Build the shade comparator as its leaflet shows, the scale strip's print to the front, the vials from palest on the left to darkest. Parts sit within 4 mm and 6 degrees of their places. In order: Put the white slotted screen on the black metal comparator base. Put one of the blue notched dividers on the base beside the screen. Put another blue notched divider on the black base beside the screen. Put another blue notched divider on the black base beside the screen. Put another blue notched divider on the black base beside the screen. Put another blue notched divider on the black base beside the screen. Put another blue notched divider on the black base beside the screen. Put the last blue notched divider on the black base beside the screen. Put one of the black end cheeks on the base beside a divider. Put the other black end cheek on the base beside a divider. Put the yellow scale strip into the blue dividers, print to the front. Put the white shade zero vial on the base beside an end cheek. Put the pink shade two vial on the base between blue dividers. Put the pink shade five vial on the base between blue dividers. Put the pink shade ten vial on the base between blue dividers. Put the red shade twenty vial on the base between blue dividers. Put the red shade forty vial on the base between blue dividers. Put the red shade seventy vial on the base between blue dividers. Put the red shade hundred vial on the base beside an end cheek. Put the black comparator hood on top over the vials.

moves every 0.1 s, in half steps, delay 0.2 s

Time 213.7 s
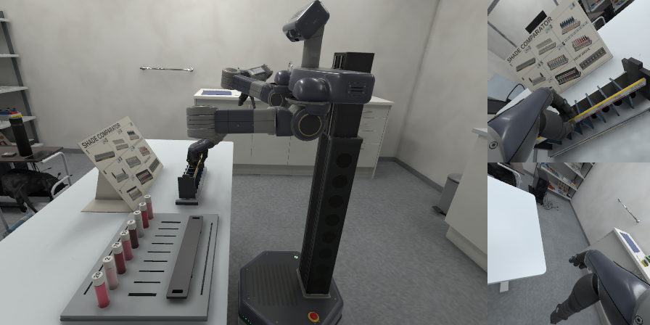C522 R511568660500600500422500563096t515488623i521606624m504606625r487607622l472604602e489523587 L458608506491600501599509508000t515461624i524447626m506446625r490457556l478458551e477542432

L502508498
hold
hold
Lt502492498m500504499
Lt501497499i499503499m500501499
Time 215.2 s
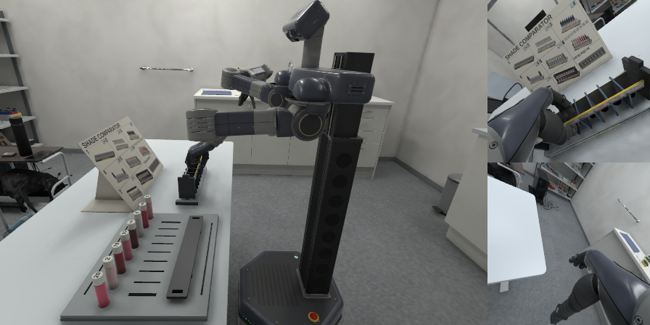C522 R511568660500600500422500563096t515488623i521606624m504606625r487607622l472604602e489523587 L458609506491600503599508508019t514470624i524435626m506436625r490459563l478460556e477543431

L502498498r500500502
L502488498
L502474498r500500502l501500501e500484502
L502466498e498476500
L502464498
L502476498
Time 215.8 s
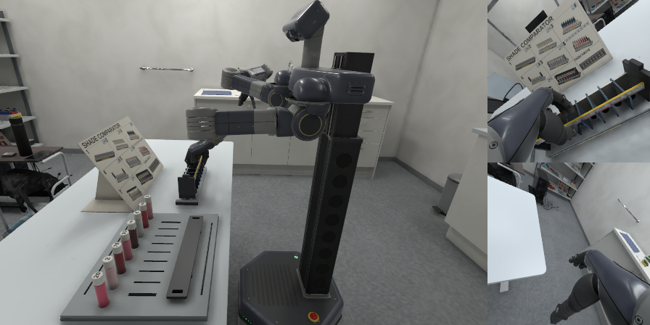C522 R511568660500600500422500563096t515488623i521606624m504606625r487607622l472604602e489523587 L458606506491600503599509508020t515470624i524435626m506436625r490459566l478460559e477540431

L502490498l500501501
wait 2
Lt500501501i500499500
Lt499508502i499491502m499505496
Lt499521502i497476502m499518481
Lt500533500i494467500m499521463
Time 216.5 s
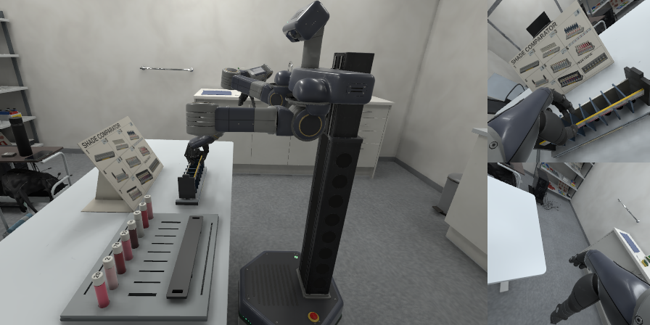C522 R511568660500600500422500563096t515488623i521606624m504606625r487607622l472604602e489523587 L458602506491600503599508508021t515471625i524435626m506436625r490459566l479461560e477539430

Lt500533497i495470496m499514461
Lt501522496m501503471
Li496492497
Li497498499m501499494
Lt500501500
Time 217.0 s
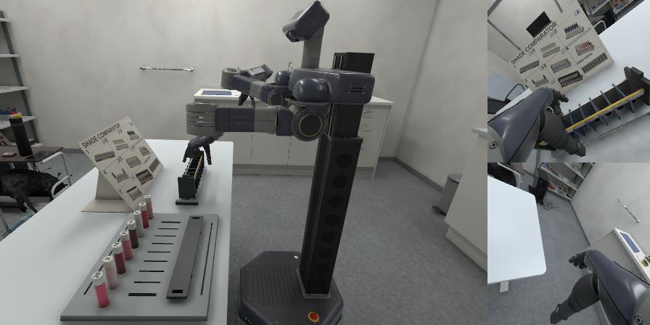C522 R511568660500600500422500563096t515488623i521606624m504606625r487607622l472604602e489523587 L458602506491600503599508508069t515510623i518396624m506457578r490459566l479461560e477539430

hold
hold
L496488482t500489502i500512502
L489476462t500488502i500518502
L482470441500500498500t500488501i500516501
